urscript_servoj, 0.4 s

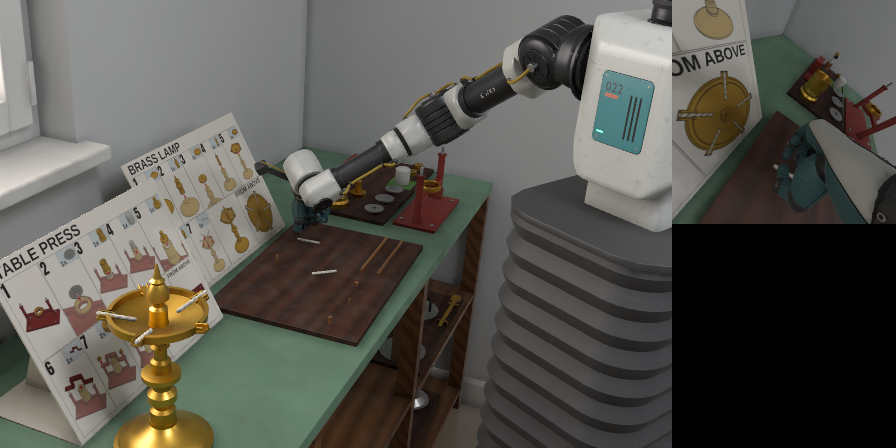R joints -18 55 64 31 -76 135, 132 -729 31, 8 -7 -99, -81 -59 -3, 1, tips 17 35 106, 18 59 108, 6 43 74, -10 40 66, -22 39 59. Torso joints 443. Base. Camera 1105 668 834, -55 -72 -41, -81 59 5
servoj([-0.3221, 0.9639, 1.1203, 0.5435, -1.3238, 2.3572])
rq_move(253)
set_thumb([0.017, 0.035, 0.106])
set_index([0.018, 0.059, 0.108])
set_middle([0.006, 0.043, 0.074])
set_ring([-0.010, 0.040, 0.066])
set_little([-0.022, 0.039, 0.059])
set_torso([0.443])
set_base([0.000, 0.000, 0.0000])

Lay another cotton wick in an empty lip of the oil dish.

servoj([-0.3135, 0.9561, 1.1126, 0.5343, -1.3228, 2.3535])
rq_move(244)
set_thumb([0.017, 0.032, 0.107])
set_index([0.017, 0.061, 0.108])
set_middle([0.006, 0.043, 0.073])
set_ring([-0.010, 0.040, 0.065])
set_little([-0.021, 0.039, 0.059])
set_base([0.000, 0.000, -0.0001])
